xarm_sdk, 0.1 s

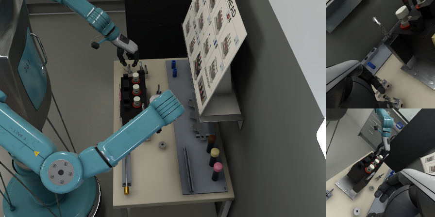R 505 -194 219, 0 0 -100, 1 100 0, 32, tips 15 23 124, 24 70 125, 7 71 125. L 426 228 72, 0 0 -100, -98 20 0, 9, tips 15 -30 124, 16 -64 125, 6 -43 74. Base. Camera 447 -846 1075, 7 64 -77, 100 -9 2
right.set_servo_cartesian([505.2, -194.1, 218.5, -179.9, 0.3, 179.4])
right.set_gripper_position(286)
right.move_thumb(15.2, 23.3, 124.1)
right.move_index(23.7, 70.5, 125.2)
right.move_middle(6.7, 70.6, 125.4)
left.set_servo_cartesian([426.4, 228.2, 72.5, -179.9, 0.3, -101.5])
left.set_gripper_position(81)
left.move_thumb(15.0, -29.7, 124.4)
left.move_index(15.6, -64.3, 125.3)
left.move_middle(6.2, -43.3, 73.8)
base.move(0.0, 0.0, 0.0)

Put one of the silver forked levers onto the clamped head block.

right.set_servo_cartesian([504.9, -194.2, 218.7, -179.9, 0.3, 179.4])
right.set_gripper_position(287)
right.move_thumb(14.8, 23.4, 123.9)
right.move_index(23.8, 70.7, 125.3)
right.move_middle(6.7, 70.5, 124.7)
left.set_servo_cartesian([426.2, 228.1, 57.5, -179.8, 0.3, -101.5])
left.set_gripper_position(83)
left.move_thumb(15.1, -29.5, 124.5)
left.move_index(15.5, -64.7, 125.4)
left.move_middle(6.1, -43.2, 74.0)
base.move(-0.2, 0.0, 0.0)
